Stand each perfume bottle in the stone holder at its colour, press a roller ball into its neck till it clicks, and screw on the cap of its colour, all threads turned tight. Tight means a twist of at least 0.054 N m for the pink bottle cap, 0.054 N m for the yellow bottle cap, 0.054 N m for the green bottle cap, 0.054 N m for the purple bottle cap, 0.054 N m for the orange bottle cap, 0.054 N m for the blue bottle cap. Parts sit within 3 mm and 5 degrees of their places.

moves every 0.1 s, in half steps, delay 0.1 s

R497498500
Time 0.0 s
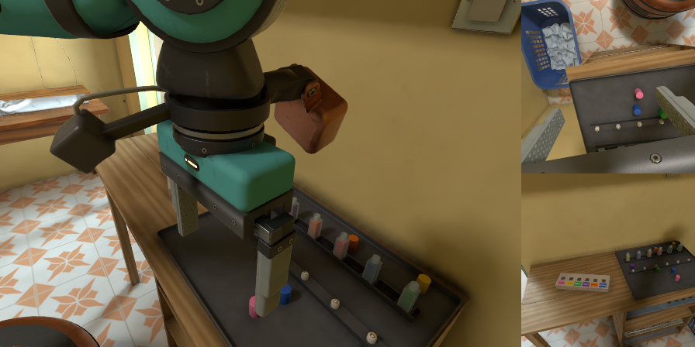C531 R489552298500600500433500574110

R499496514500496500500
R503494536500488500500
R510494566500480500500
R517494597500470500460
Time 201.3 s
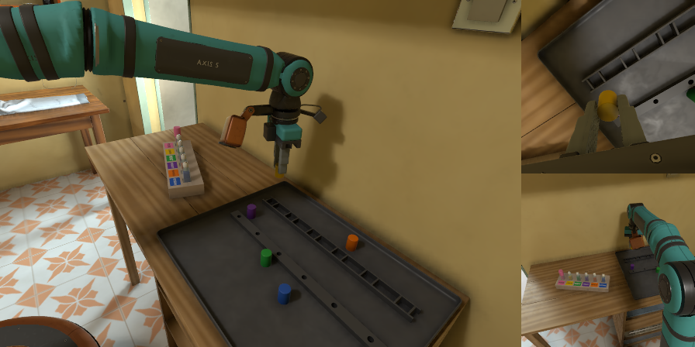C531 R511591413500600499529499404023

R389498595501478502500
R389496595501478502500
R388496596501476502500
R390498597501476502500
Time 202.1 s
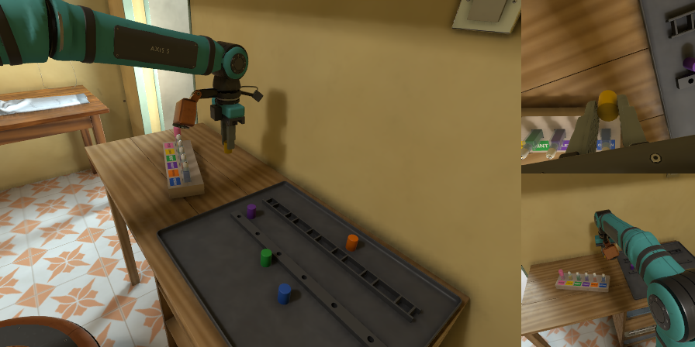C531 R476590444500600499552499415023

R389498595501478502500
R389498595501478502500
R389498595503478500500
R392498595503476500500
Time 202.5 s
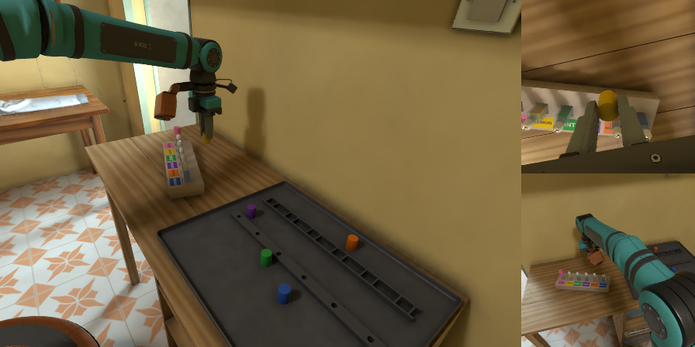C531 R459591459500600499562499421023

R395498593501476502500
R400498586501478502500
R417506572501480502500
R438510553501484502500
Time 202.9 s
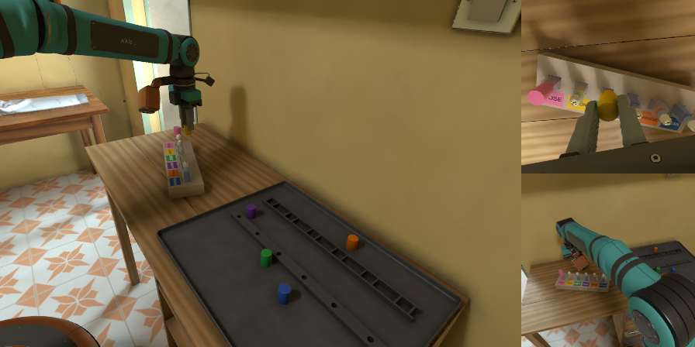C531 R442591474500600499572499430023

R463510530
hold
hold
hold
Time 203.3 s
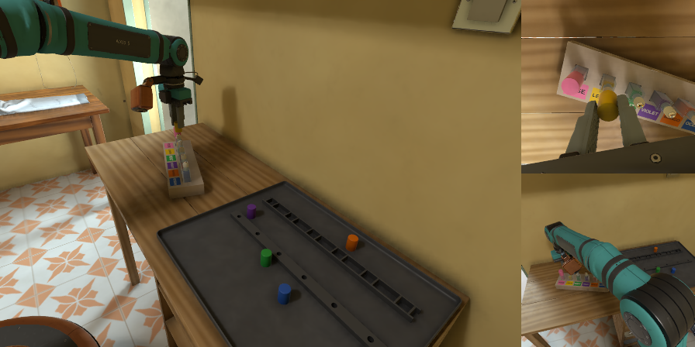C531 R433593481500600500576500435023

hold
hold
hold
R503498495
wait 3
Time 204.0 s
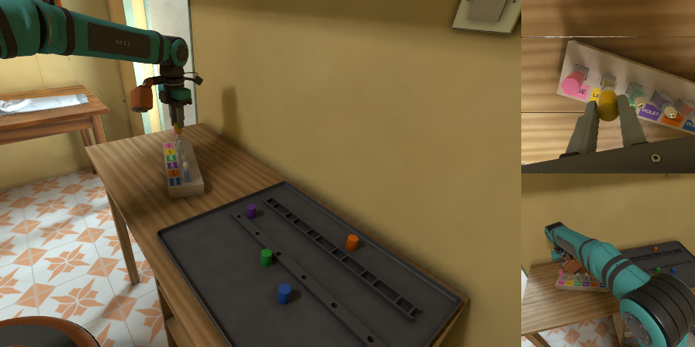C531 R434593481500600500576500435023

hold
R497508497
R497518497
R497528497
R500532497
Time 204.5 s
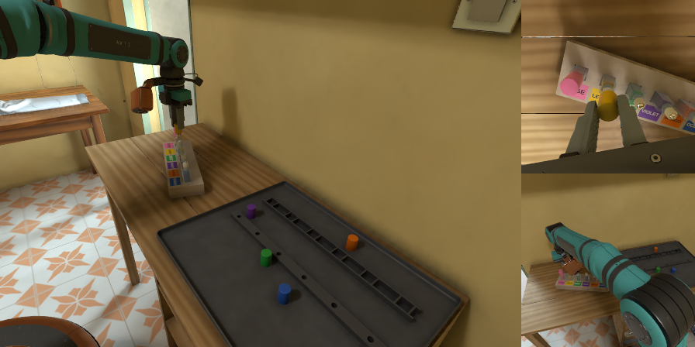C531 R433594481500600500576500435023

R500530497
R500526497
R500516497
hold
